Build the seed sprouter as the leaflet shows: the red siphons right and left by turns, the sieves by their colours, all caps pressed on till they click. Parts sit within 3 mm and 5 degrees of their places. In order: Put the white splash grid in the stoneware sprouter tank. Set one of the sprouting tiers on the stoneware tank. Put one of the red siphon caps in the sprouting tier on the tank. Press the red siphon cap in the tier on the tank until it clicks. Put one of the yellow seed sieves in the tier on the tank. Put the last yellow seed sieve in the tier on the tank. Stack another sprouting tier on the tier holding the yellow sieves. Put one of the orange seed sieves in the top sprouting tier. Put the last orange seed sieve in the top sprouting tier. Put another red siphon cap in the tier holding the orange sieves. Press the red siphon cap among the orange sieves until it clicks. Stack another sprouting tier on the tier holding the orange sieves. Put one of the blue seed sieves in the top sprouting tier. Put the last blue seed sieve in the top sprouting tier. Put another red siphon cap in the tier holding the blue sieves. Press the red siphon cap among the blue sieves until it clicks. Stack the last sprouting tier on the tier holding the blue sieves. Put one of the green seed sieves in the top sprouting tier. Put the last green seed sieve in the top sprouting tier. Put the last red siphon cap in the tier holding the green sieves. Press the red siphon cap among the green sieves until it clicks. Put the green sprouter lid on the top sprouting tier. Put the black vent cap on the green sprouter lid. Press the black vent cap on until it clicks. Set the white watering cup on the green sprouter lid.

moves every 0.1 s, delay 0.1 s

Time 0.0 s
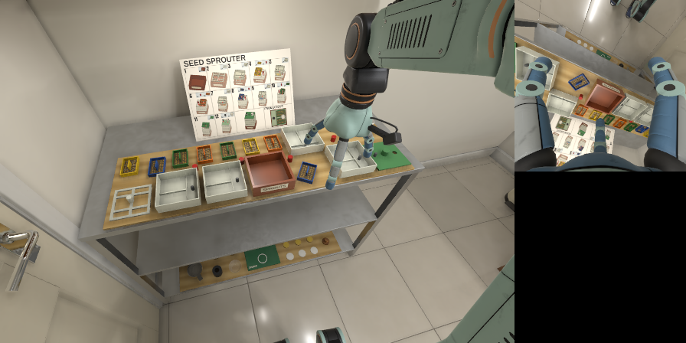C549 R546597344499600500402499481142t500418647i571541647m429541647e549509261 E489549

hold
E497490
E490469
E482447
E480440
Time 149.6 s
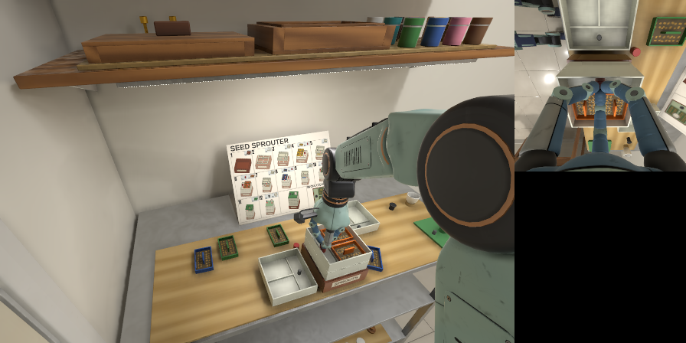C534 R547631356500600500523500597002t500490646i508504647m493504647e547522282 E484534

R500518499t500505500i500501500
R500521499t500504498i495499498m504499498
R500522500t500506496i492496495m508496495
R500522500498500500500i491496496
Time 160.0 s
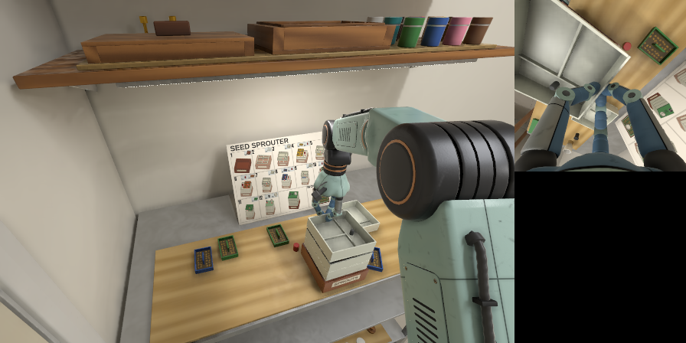C534 R552625375501599489467510594000t500492646i504505646m494505644e549534300 E484534

R499501497502500499500
R499500498501500499500
Rt500523485i475483477m525485479
R500500500500500500500t500508496i490494494m509494495
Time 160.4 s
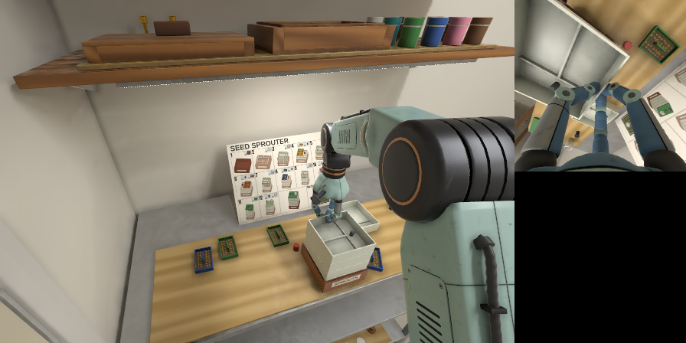C534 R552626374502600492467508594000t500492646i504505646m494505644e549532298 E484534

R500500500t500499500i501501500m499500500
Rt500497500i502502500m497502500
Rt500495500i504502500m496502500
Rt500492500i508503500m494502501
Ri509502500
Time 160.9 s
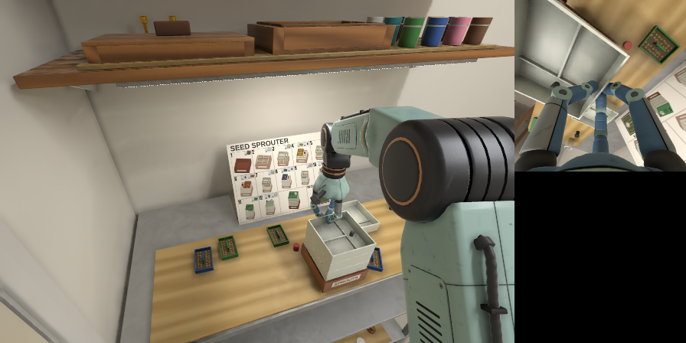C534 R552626374502600492467508594007t500487647i507507646m491507645e549532298 E484534

Rm495502501
Rt500499500
hold
hold
hold
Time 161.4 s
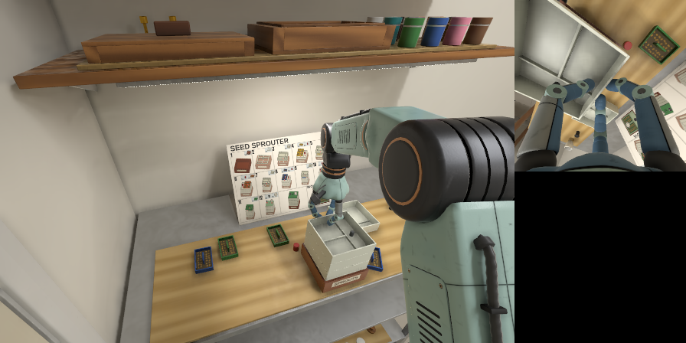C534 R552626374502600492467508594020t500482647i515509646m485509646e549532298 E484534

R500493500
R500485500
R499476499
R495471499500498500500t500499499i501500500m499500500
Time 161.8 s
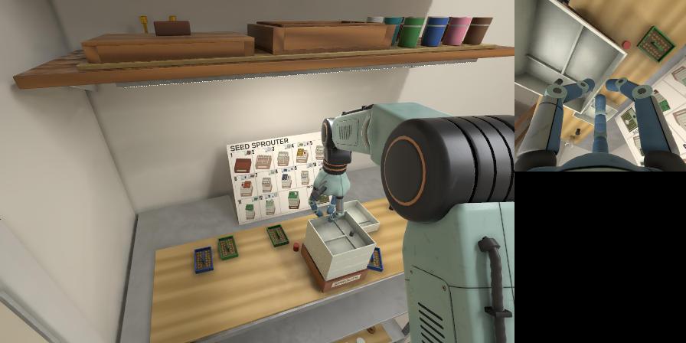C534 R552621374502600492467508594020t500482647i515509646m485509646e549531297 E484534

R478474497500490500500
R459483495501482501500t500499500
R448495494501477501500
R444506493500475501500
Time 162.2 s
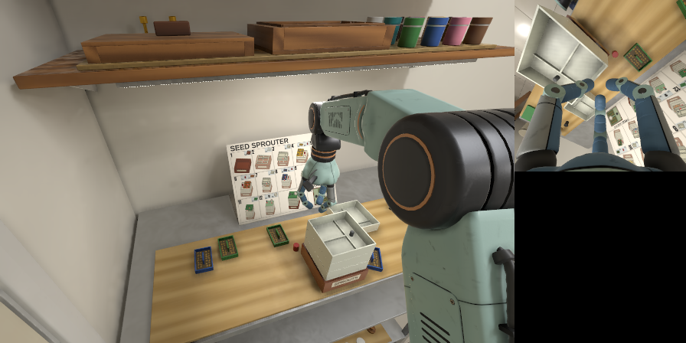C534 R540612373503600494450507586021t500481646i516509646m484509646e546529293 E484534

R444514493500476501500
R445517494501476501500
R445519494501475501500
R446521493500476501500
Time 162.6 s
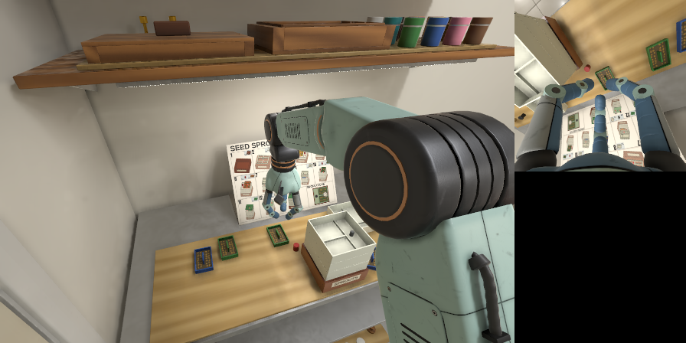C534 R516618370504600496422506562022t500481647i516509646m484509646e537529292 E484534

R447521494500477501500
R446521494500476501500
R445521493501476500500
R446521493501476500500
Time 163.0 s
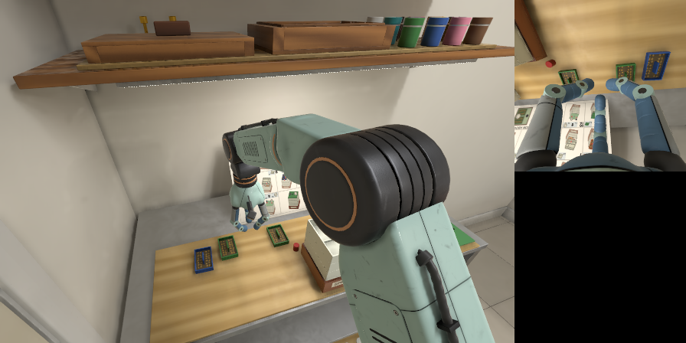C534 R492627367505600498405506530022t500481647i516509646m484509646e528534295 E484534

R447521493500476500500
R447521494500477500500
R449520494500478500500
R455517494500480500500
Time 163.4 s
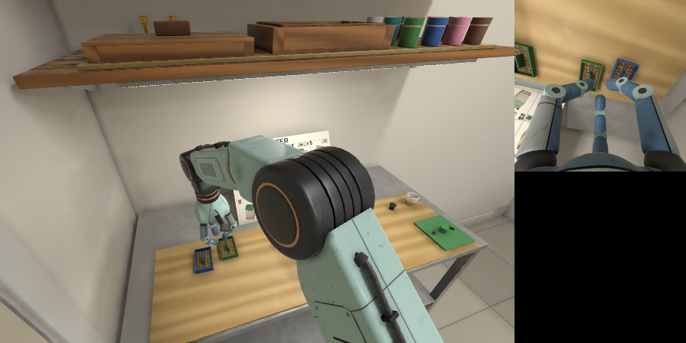C534 R469636365506600500400506495022t500481647i516509646m484509646e515542298 E484534

R468512496500486501500
R480508498501491501500
R492503499
R498501499500499500500
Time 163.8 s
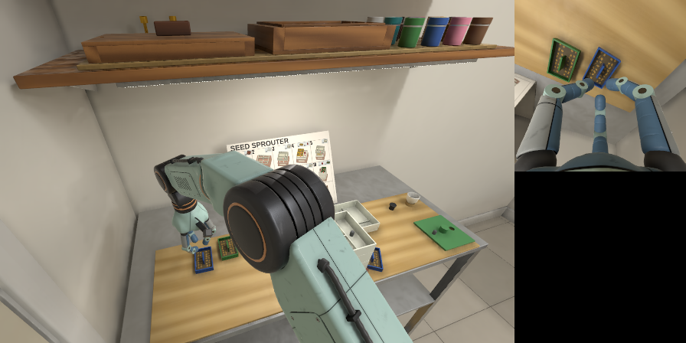C534 R457641363506600502403506476022t500481647i516509646m484509646e507549300 E484534

hold
hold
hold
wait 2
R502505500
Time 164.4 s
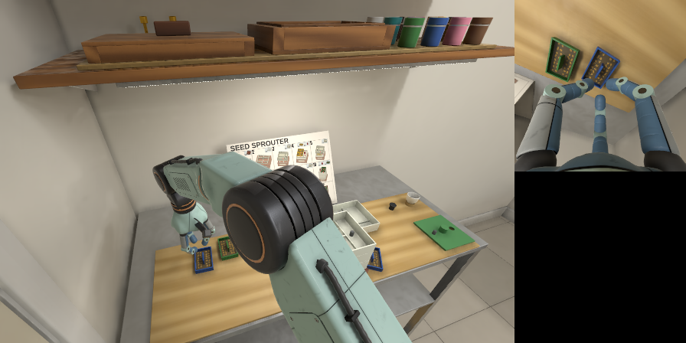C534 R456641363506600502403506476022t500481647i516509646m484509646e506550300 E484534

R503512500
R503521500
R502526499
R500524499500499501500
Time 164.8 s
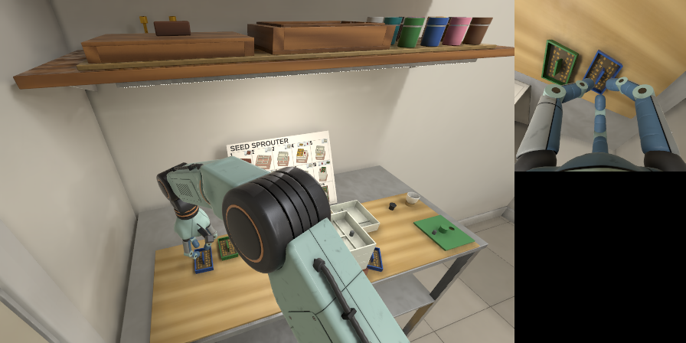C534 R458647363506600502403506476022t500481647i516509646m484509646e506551301 E484534

R500520500
R500515500500500500500
R500510500
R500505500
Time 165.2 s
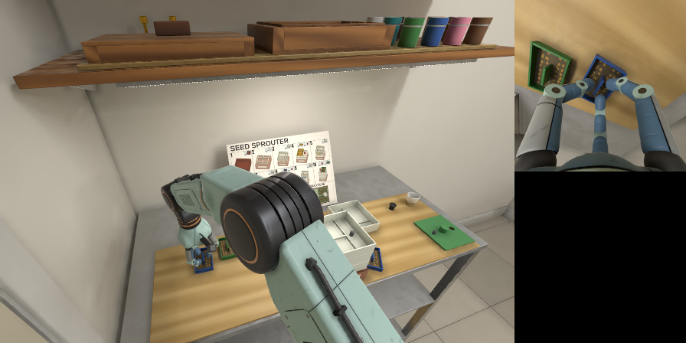C534 R458655363506600501403506476022t500481647i516509646m484509646e505554303 E484534

hold
hold
Rt500505500i496498500m504498500
hold
Rt500505500i496498500
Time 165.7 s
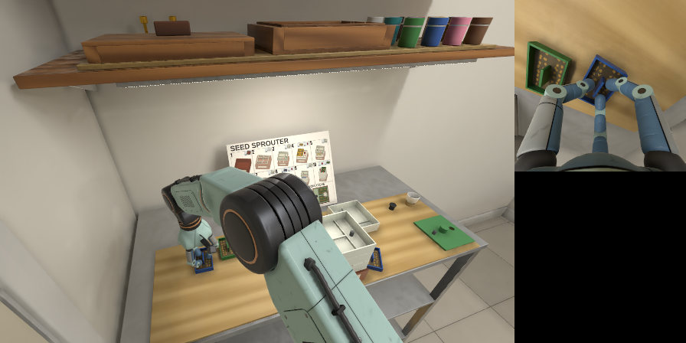C534 R458656363506600502403506476018t500483647i515508646m485508646e505555303 E484534

Rt500505500i496498500m504498500
Rt500504500i496498500m504498500
Rt500503499i497498499m503498499
Rt500506497i493495496m507496496
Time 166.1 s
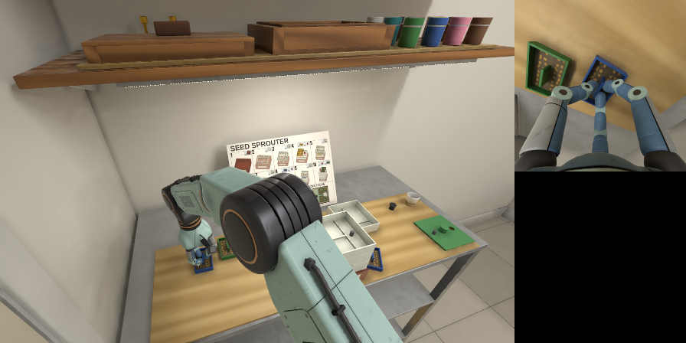C534 R458656363506600502403506476008t500488647i511506647m490507647e505555303 E484534

Rt500510495i488493493m511493493
Rt500510494i489493493m511493493
Rt500511494m508493495
R500497500
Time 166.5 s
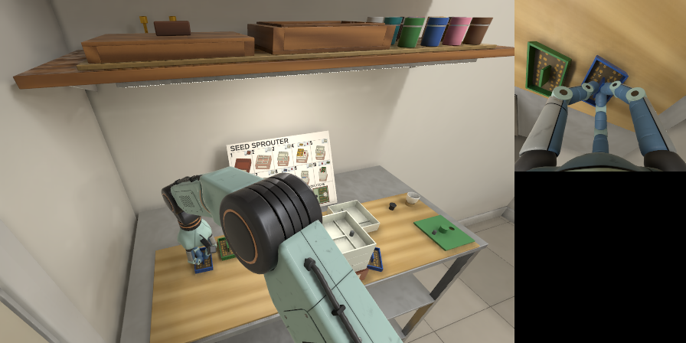C534 R458656363506600502403506476002t500490646i506505645m494505644e505555303 E484534

R500491500i492493495
R500481500m507493495
R500470499
R500467500
